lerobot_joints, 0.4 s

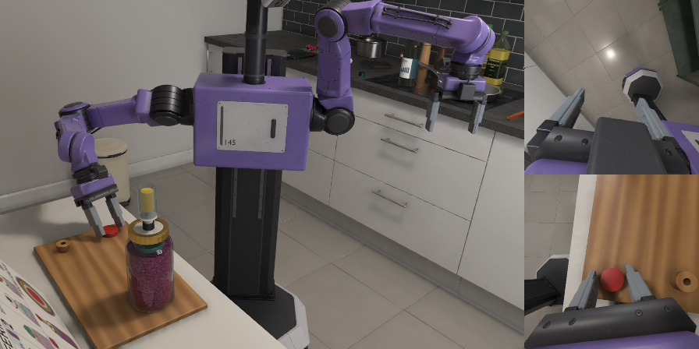R joints 135 110 46 128 69 86 -56, 408 -339 33, 30 40 -87, 80 -60 0, 49. L joints 167 -14 -56 99 51 -103 -24, 343 476 314, 0 0 -100, 0 -100 0, 94. Torso joints 629. Base. Camera 1463 -9 687, -91 3 -42, 1 100 6
{"right_j1.pos": 134.9, "right_j2.pos": 109.9, "right_j3.pos": 46.1, "right_j4.pos": 128.3, "right_j5.pos": 68.6, "right_j6.pos": 85.5, "right_j7.pos": -56.0, "right_grip.pos": 53, "left_j1.pos": 167.1, "left_j2.pos": -13.8, "left_j3.pos": -55.9, "left_j4.pos": 98.7, "left_j5.pos": 50.8, "left_j6.pos": -103.4, "left_j7.pos": -24.2, "left_grip.pos": 100, "t1.pos": 628.8, "forward.pos": 0.0, "left.pos": 0.0, "turn_left.pos": 0.0}

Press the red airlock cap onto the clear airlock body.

{"right_j1.pos": 135.9, "right_j2.pos": 108.8, "right_j3.pos": 47.2, "right_j4.pos": 128.4, "right_j5.pos": 69.2, "right_j6.pos": 87.0, "right_j7.pos": -54.7, "right_grip.pos": 32, "left_j1.pos": 167.1, "left_j2.pos": -13.8, "left_j3.pos": -55.9, "left_j4.pos": 98.7, "left_j5.pos": 50.8, "left_j6.pos": -103.3, "left_j7.pos": -24.2, "left_grip.pos": 100, "t1.pos": 628.9, "forward.pos": 0.0, "left.pos": 0.0, "turn_left.pos": 0.0}
